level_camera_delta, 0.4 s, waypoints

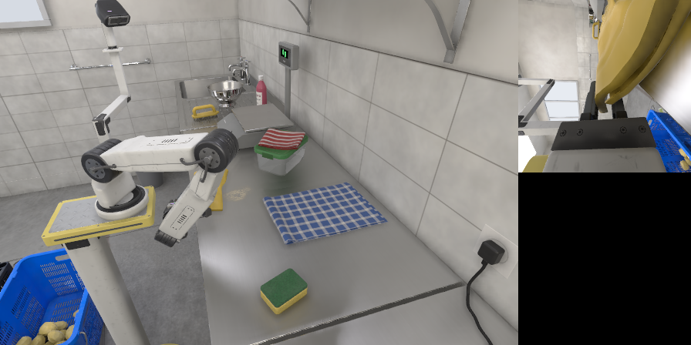R -279 576 803, 1 6 100, 22 97 -6, 16. Camera 1501, -2 52 86, 100 4 0

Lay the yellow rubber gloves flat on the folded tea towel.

R593382490519499542484
